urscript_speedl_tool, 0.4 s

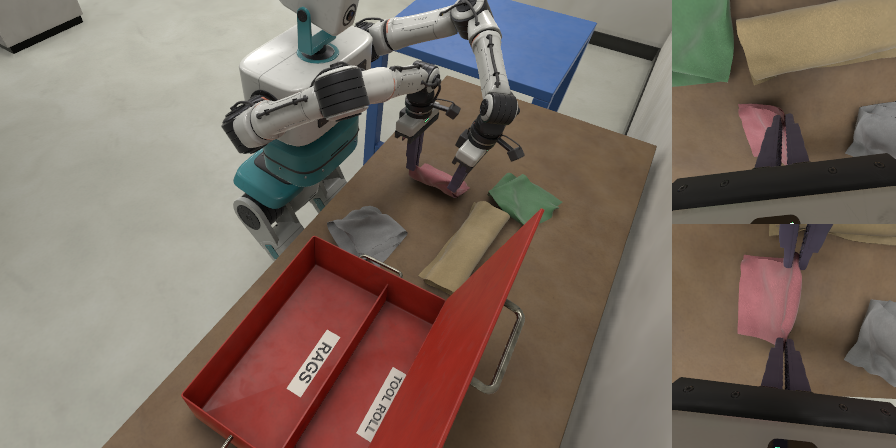R 210 828 916, 4 100 -2, -63 1 -77, 4. L 310 828 837, -14 98 12, -62 1 -78, 8. Base. Camera 904, 0 76 65, 100 -1 0

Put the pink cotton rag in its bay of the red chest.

speedl(in_tool([0.005, -0.012, -0.105, 0.00, 0.00, -0.08]), a=5) # right
rq_move(243) # right
speedl(in_tool([-0.019, -0.021, -0.104, -0.01, 0.00, -0.08]), a=5) # left
rq_move(246) # left
set_base([0.000, 0.000, 0.000])
